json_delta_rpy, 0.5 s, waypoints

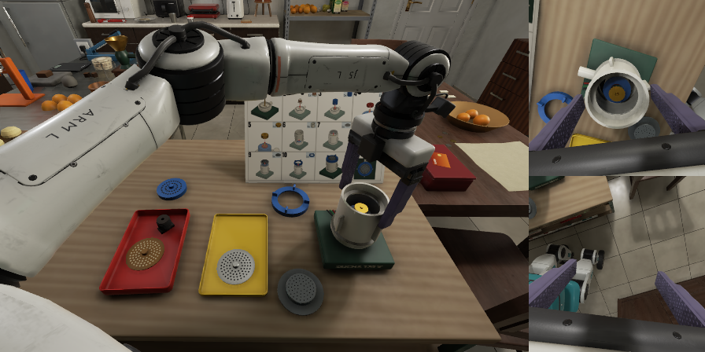R 301 -322 403, 0 0 -100, 0 -100 0, 128. L 545 12 143, -1 0 -100, -62 -78 0, 107. Base. Head 27 41. Camera 145 38 509, 67 34 -66, 45 -89 0

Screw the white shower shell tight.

{"left": {"position": {"x": 0.0, "y": -0.1, "z": -0.5}, "rotation": {"roll": 0.0, "pitch": -0.5, "yaw": 61.9}}, "base": {"forward": -0.1, "left": 0.0, "turn_left": 0.0}}
